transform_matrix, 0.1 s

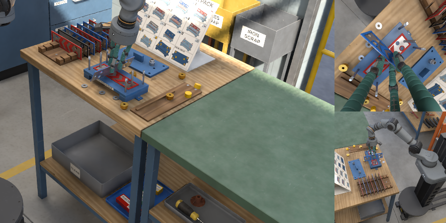R 493 -338 939, -1 25 -97, -1 97 25, 30. Base. Camera -554 -1477 1812, 64 52 -57, 68 -73 10
matrix: -1.000 -0.009 -0.006 0.493 -0.010 0.967 0.254 -0.338 0.003 0.254 -0.967 0.939; gripper: 0.030
base: 0.000 0.000 0.000

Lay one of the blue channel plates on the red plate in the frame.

matrix: -1.000 -0.008 -0.006 0.494 -0.009 0.991 0.133 -0.334 0.005 0.133 -0.991 0.926
